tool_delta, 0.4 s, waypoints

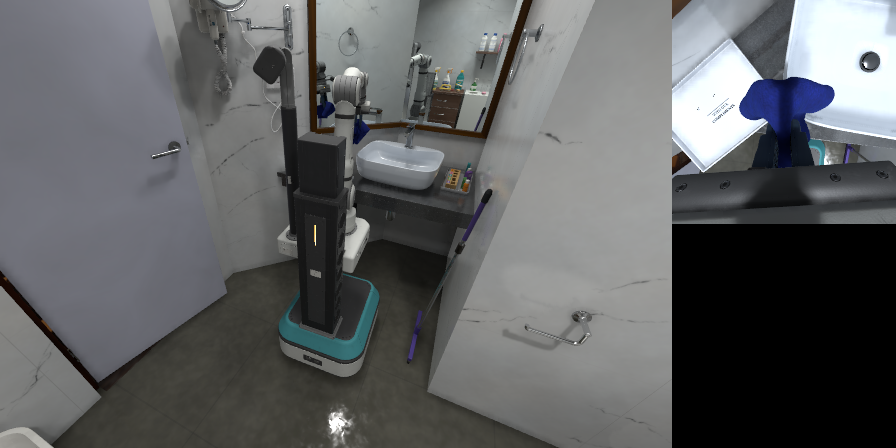R 127 388 1509, 5 97 24, 98 0 -21, 11. Base. Camera 1434, 2 56 83, 100 -3 0

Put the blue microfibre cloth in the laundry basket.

R500501500500500501495 B402504466
